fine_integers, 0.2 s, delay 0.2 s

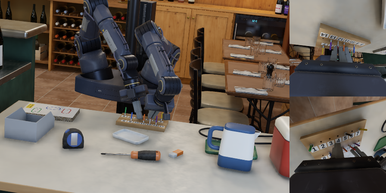R 456 204 831, 22 38 -90, -4 92 38, 0. L 481 262 850, -54 -39 -75, 48 -87 11, 4. Camera 2286 693 1474, -93 -24 -28, -27 96 9
45589,20421,83103,8,28626,5743,0,48128,26181,85043,26334,6249,-9485,375

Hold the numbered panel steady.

45598,20392,82624,2,28655,5683,0,48322,26174,84342,26362,6257,-9452,36
